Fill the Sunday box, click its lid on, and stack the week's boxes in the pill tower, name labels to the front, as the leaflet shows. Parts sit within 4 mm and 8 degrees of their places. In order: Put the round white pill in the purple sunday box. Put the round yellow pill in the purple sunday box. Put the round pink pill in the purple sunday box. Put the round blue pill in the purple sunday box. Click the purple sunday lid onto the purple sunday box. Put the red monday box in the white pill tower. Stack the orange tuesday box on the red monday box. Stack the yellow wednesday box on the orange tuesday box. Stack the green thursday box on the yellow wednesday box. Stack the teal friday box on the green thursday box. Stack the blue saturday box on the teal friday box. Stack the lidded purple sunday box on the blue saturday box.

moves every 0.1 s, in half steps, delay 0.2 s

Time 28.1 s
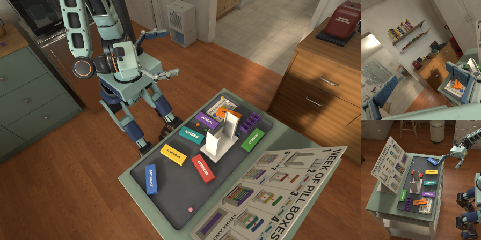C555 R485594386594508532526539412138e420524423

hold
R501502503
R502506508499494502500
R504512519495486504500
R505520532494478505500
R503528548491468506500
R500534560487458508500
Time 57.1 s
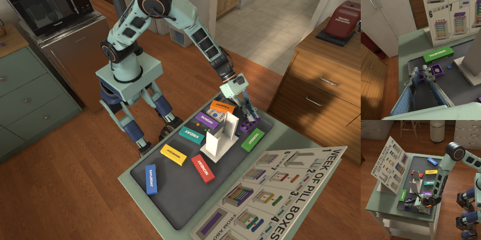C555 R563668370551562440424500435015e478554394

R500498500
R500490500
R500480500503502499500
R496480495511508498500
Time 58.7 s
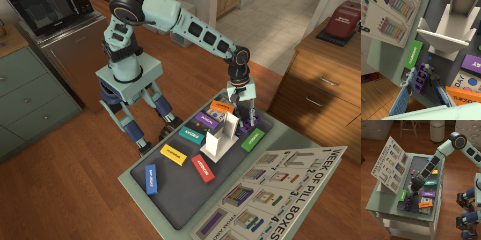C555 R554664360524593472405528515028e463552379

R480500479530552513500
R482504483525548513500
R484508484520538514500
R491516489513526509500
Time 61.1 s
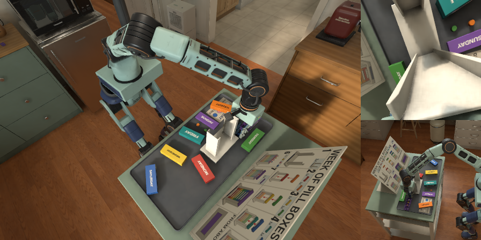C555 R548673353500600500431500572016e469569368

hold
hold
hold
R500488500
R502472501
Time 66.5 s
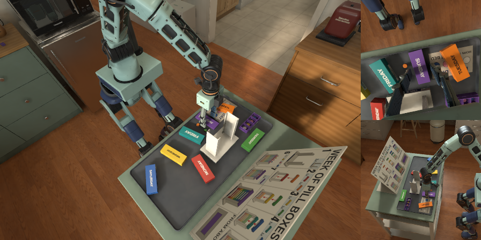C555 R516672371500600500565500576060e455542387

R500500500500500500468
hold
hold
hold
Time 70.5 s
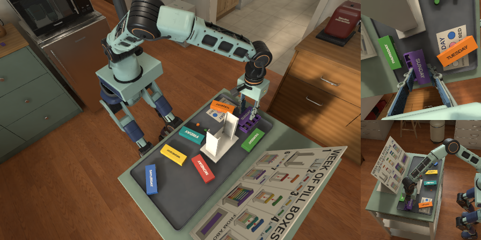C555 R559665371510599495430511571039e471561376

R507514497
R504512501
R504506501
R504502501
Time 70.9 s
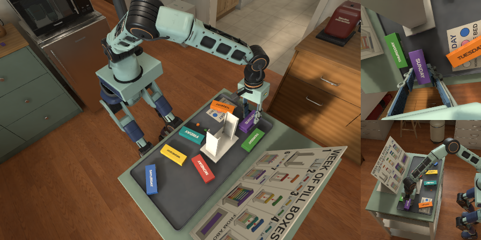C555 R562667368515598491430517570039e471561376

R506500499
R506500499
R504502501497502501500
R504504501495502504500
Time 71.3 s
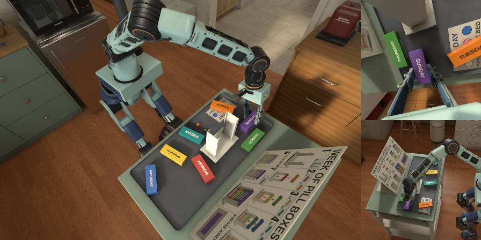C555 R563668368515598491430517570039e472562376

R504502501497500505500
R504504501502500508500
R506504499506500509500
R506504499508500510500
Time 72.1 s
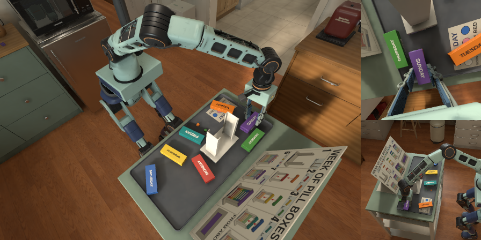C555 R564669368505600494429508570039e478569376

R502504501
hold
hold
R501506503502500501500
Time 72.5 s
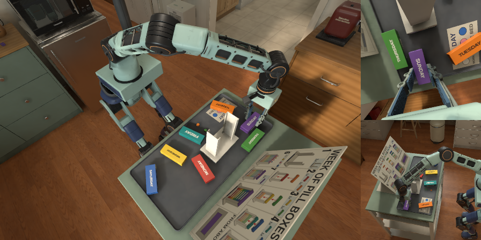C555 R565670367500600499429501571039e481573376

R501508503
R501510503
R501514503
R501516503
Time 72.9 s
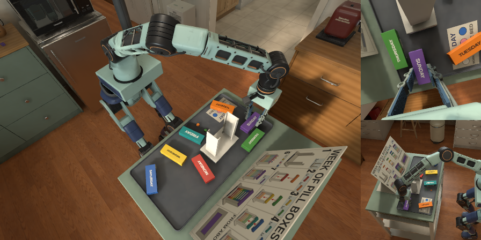C555 R565670367500600500429500571039e481574375

R501516503
R502516504
R502516504
hold
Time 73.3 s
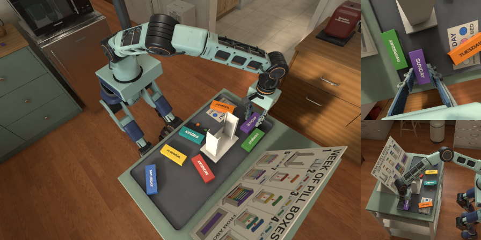C555 R565670367501600500429500571039e481574375

hold
R502508504e501508496
R502500504499500502510
R502498504500500500509
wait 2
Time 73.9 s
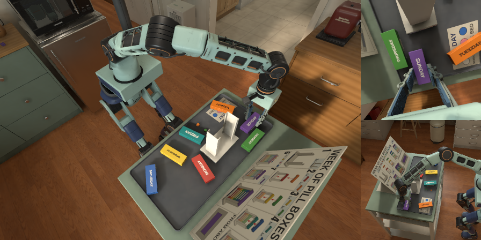C555 R565670368500600500429500571043e481574375

R499498497
R498490499
R497476498500504500500
R488458489500512500500
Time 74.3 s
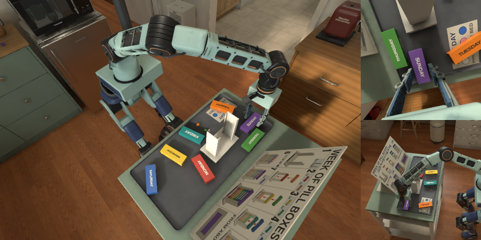C555 R565669367500600500429500571048e481574375

R477444477500522500512
R463432465502532501500
R458420459502540501500
R456416455500542500500
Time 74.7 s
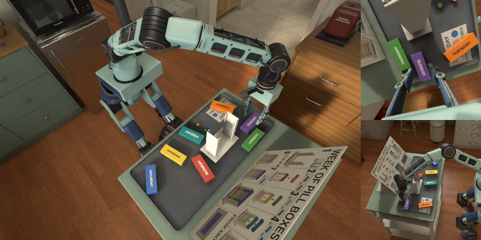C555 R561660364500600500438501579051e477569375

R456418455500542500500
R452418453502544501500
R449420451501546503500
R447430447499550502500e463472501
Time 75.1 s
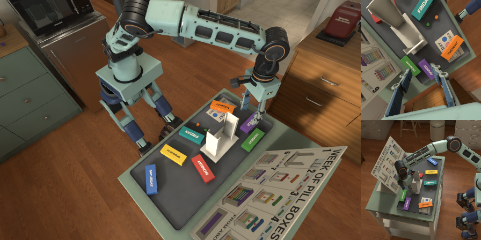C555 R552642354501600500466500594060e468559376

R441442440500556500500
R436458434500562500500
R433472432502564501500
R433488432502564501500
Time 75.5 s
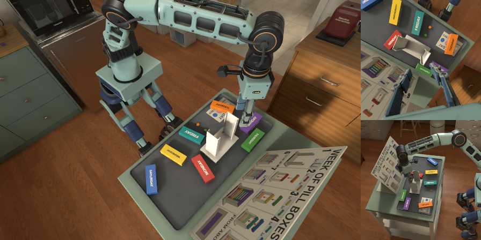C555 R540627342501600500505500600060e459552376

R433498432500564500500
R433500432499564502500
R432504434499562502500
R434524433500562500500
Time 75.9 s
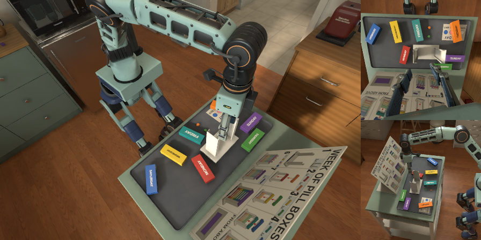C555 R525625327501600500552500585060e452548375

R440544439500556500500e476510479
R457570456500542500500
R475590473499524502500
R489602488499512502500
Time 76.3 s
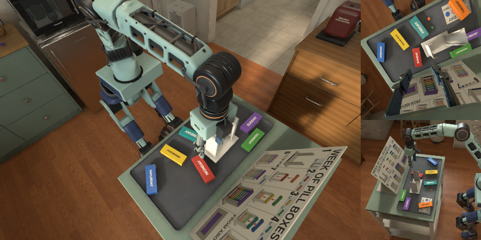C555 R512631314500600500583500555060e447549372

R496604495
R500596500
R500586500
R501560498
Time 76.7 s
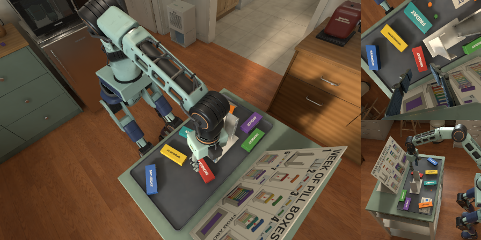C555 R509653311500600501588500548060e448554367

R500538500
R502518501
hold
R500498500
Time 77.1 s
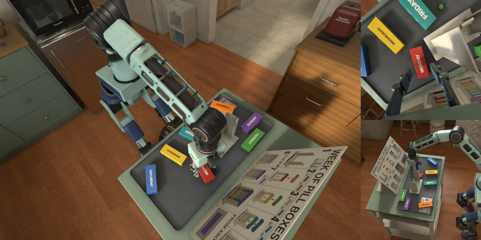C555 R509665311500600500587500549060e450558364

hold
hold
hold
R502512501
R503526499
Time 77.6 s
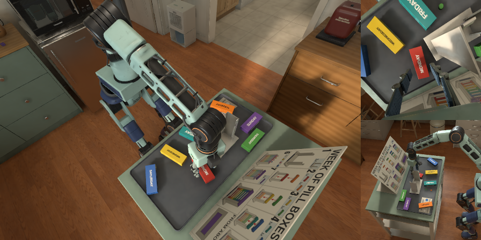C555 R509665311500600500587500549060e450558364

R503532499
R501528498e499514487
R498516499
R498506499
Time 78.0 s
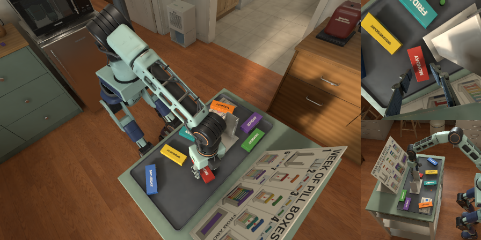C555 R510670311500600500587500549060e451560363

hold
R500500500500498500468
R500500500
hold
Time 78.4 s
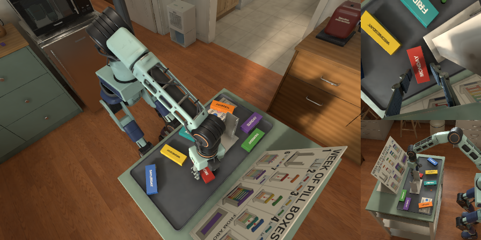C555 R510672311500600500587500549057e450561362

hold
hold
hold
hold
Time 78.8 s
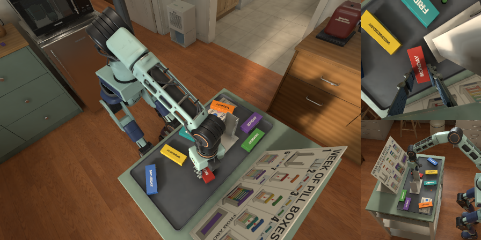C555 R510672311500600500587500550039e450561362

hold
R500486500
R502468501
R503438507500492500500
R505416511500484500500
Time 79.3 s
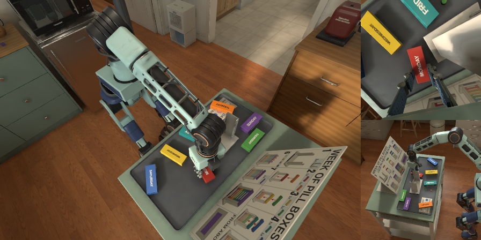C555 R510670311500600500587500550039e450561362

R508400517500476500500
R510392521500470500500
R510392521502468501500
R511392522502466501500
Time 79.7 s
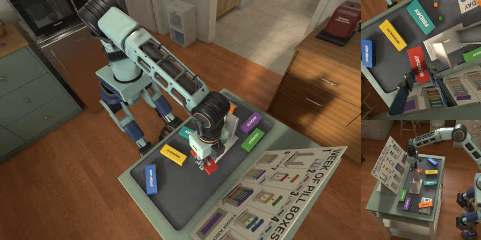C555 R511651314500600499579500561039e447554367

R514398529502458501500
R517412536500450500500e493482517
R521438541502442501500e492488512
R521464544502434501500e497492508
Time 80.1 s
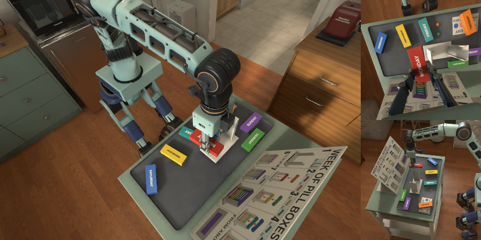C555 R514629320500600500558500581039e445547373

R524494546502432501500e498496506
R524510546500432500500e498498503
R523514545500432500500
R523514545500432500500
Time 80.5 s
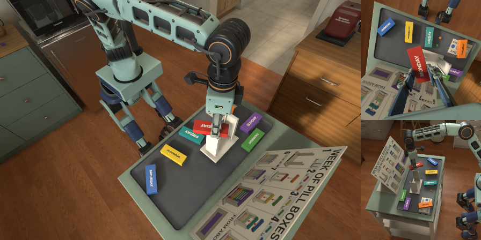C555 R519623329500600500513500599039e444545376

R523516545500432500500
R523516545500432500500
R521516544503436499500
R520514538503442499500
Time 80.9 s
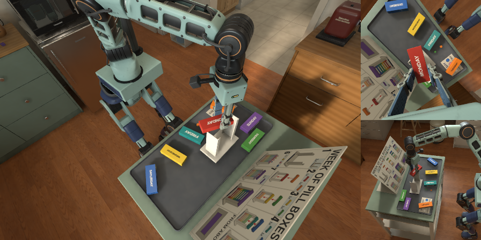C555 R523626339500600499462500593039e444545376

R515514527500458500500
R509512518500474500500
R503506509500488500500
hold
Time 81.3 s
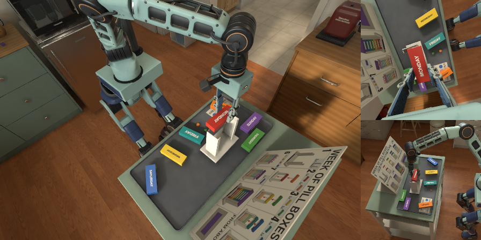C555 R527629346500600500431500572039e445545376

hold
R504502491500500500500
R510506482
R510512482
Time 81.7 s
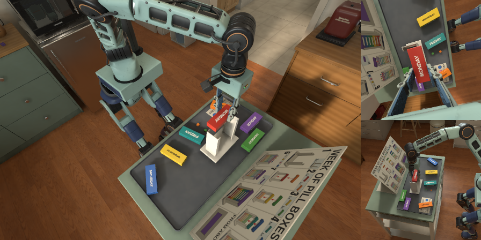C555 R528629347500600500428500570039e445546376

R508514488
R505510493498498499500
hold
hold
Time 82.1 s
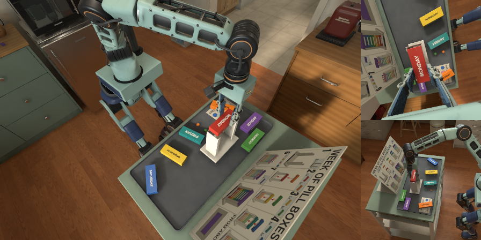C555 R529632344500600500428500569039e448548373

hold
hold
R500502500e497506493
R500506500e498506492
R500508500
